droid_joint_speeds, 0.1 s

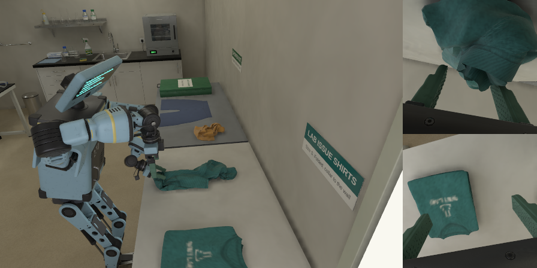R joints -10 135 31 100 130 -83 29, 425 -347 426, 0 0 -100, 0 100 0, 110. L joints 97 3 -135 117 -164 96 -41, 408 39 78, 85 0 -53, 0 100 0, 61. Torso joints 494. Base. Camera 554 -1188 1042, 6 86 -50, 100 -9 -3

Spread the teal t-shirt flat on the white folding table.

[0.00, 0.00, 0.00, 0.00, 0.00, 0.00, 0.00, 0.00, 0.08, 0.07, 0.10, 0.15, 0.14, -0.06, -0.05, 0.45, 0.000, 0.000, 0.000, 0.00]
